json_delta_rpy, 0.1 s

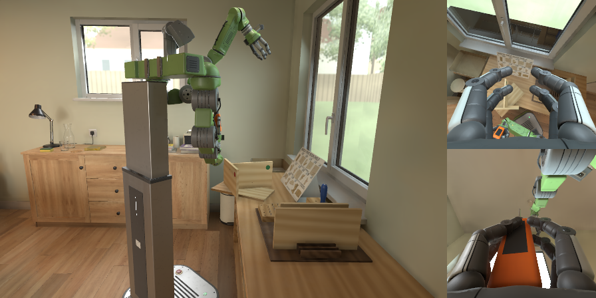R 388 55 1226, 1 2 100, -69 -72 2, 6, tips 20 -6 140, 18 17 143, -18 22 144, -18 -29 145. L 538 -180 1585, 58 -34 -74, -51 -86 0, 30, tips 18 23 146, 18 -23 147, -18 -23 147, -18 23 147. Base. Camera -687 -1092 1362, 69 69 -20, 71 -70 1

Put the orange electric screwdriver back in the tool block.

{"right": {"grip": 0.00}, "base": {"forward": -1.1, "left": -8.8, "turn_left": 0.0}}
